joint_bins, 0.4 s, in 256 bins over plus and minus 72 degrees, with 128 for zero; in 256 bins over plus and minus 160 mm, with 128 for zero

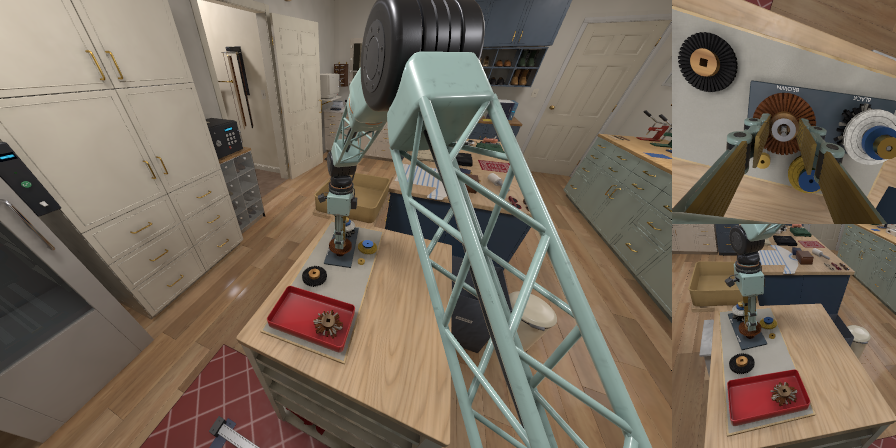R joints -35 46 86 0 48 -66, 751 499 100, 0 0 -100, 98 18 0, 42. Torso joints 154. Camera 61 243 719, 75 30 -59, 37 -93 0

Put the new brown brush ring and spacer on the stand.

128 129 128 128 127 128 49 128
